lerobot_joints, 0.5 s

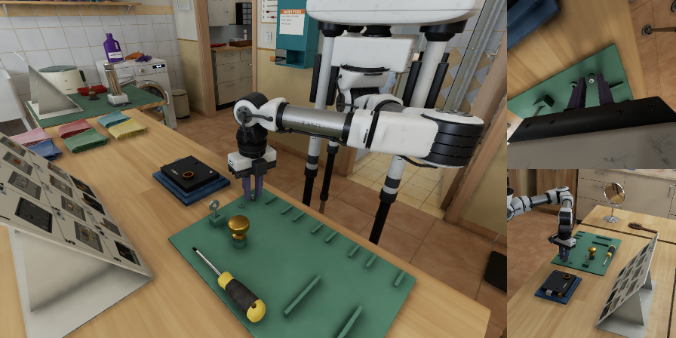R joints -42 97 84 125 82 91 34, 609 -137 32, 0 1 -100, -89 45 0, 21. Torso joints 600. Base. Camera 1050 165 435, -70 -48 -52, -56 83 -1
{"j1.pos": -42.3, "j2.pos": 96.7, "j3.pos": 84.4, "j4.pos": 124.6, "j5.pos": 81.5, "j6.pos": 91.1, "j7.pos": 34.4, "grip.pos": 19, "t1.pos": 599.6, "forward.pos": 0.0, "left.pos": 0.0, "turn_left.pos": 0.0}

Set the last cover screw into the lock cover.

{"j1.pos": -42.3, "j2.pos": 96.7, "j3.pos": 84.4, "j4.pos": 124.6, "j5.pos": 81.5, "j6.pos": 91.1, "j7.pos": 34.4, "grip.pos": 0, "t1.pos": 599.6, "forward.pos": -0.1, "left.pos": 0.0, "turn_left.pos": 0.0}
